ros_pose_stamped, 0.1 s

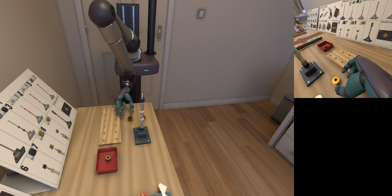R 399 -55 38, 63 30 -72, 43 -90 -1, 23, tips 15 20 124, 15 73 125, 6 43 74, -10 40 66, -21 39 59. Camera 1030 -80 533, -82 17 -54, 18 98 3
pose: {position: {x: 0.3985, y: -0.0550, z: 0.0381}, orientation: {x: -0.904, y: -0.201, z: -0.366, w: 0.086}}
gripper: {position: 0.0232}
thumb: {thumb_x: 0.0153, thumb_y: 0.0200, thumb_z: 0.1244}
index: {index_x: 0.0150, index_y: 0.0732, index_z: 0.1251}
middle: {middle_x: 0.0064, middle_y: 0.0432, middle_z: 0.0739}
ring: {ring_x: -0.0097, ring_y: 0.0402, ring_z: 0.0660}
little: {little_x: -0.0214, little_y: 0.0392, little_z: 0.0595}

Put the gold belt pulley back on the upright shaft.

pose: {position: {x: 0.3986, y: -0.0554, z: 0.0358}, orientation: {x: -0.905, y: -0.201, z: -0.366, w: 0.085}}
gripper: {position: 0.0233}
thumb: {thumb_x: 0.0152, thumb_y: 0.0201, thumb_z: 0.1244}
index: {index_x: 0.0149, index_y: 0.0733, index_z: 0.1251}
middle: {middle_x: 0.0064, middle_y: 0.0431, middle_z: 0.0733}
ring: {ring_x: -0.0098, ring_y: 0.0404, ring_z: 0.0654}
little: {little_x: -0.0212, little_y: 0.0393, little_z: 0.0593}
